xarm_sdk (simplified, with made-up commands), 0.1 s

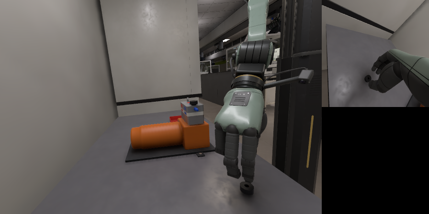R 306 653 62, 0 -1 -100, 50 87 -1, 32, tips 19 30 149, 31 82 150, 8 82 150, -13 49 80. Camera 391 964 260, 27 -94 -19, -96 -26 -10
arm.set_servo_cartesian([305.9, 652.7, 61.8, -179.4, 0.3, 150.3])
arm.set_gripper_position(240)
arm.move_thumb(19.0, 30.3, 148.9)
arm.move_index(30.9, 81.9, 149.8)
arm.move_middle(8.2, 82.0, 150.2)
arm.move_ring(-13.4, 48.6, 79.8)

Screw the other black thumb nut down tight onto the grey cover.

arm.set_servo_cartesian([305.3, 654.3, 46.1, -179.9, 0.1, 150.7])
arm.set_gripper_position(238)
arm.move_thumb(19.1, 30.2, 148.9)
arm.move_index(30.9, 81.1, 150.0)
arm.move_middle(8.2, 82.1, 150.3)
arm.move_ring(-13.4, 48.6, 79.9)
